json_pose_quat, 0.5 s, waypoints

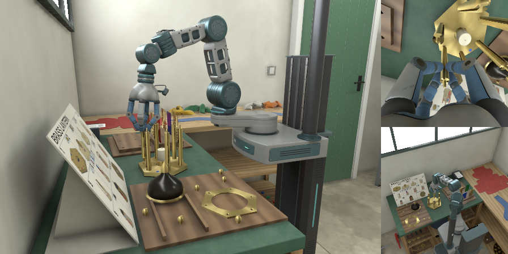R 579 39 161, 13 7 -99, 29 95 11, 11, tips 0 -16 156, 16 0 157, 0 15 156, -14 0 157. Base. Camera 693 1013 394, -28 -93 -24, -96 30 -1
{"arm": {"position": [0.579, 0.039, 0.161], "rotation": [0.060, 0.150, 0.986, 0.044], "gripper": 0.011, "thumb": [0.000, -0.016, 0.156], "index": [0.016, 0.000, 0.157], "middle": [0.000, 0.015, 0.156], "ring": [-0.014, 0.000, 0.157]}, "base": [0.000, 0.000, 0.000]}

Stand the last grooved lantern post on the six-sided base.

{"arm": {"position": [0.580, 0.038, 0.153], "rotation": [0.063, 0.150, 0.985, 0.052], "gripper": 0.000, "thumb": [0.000, 0.005, 0.144], "index": [-0.018, 0.000, 0.132], "middle": [0.000, -0.018, 0.132], "ring": [0.020, 0.000, 0.131]}}
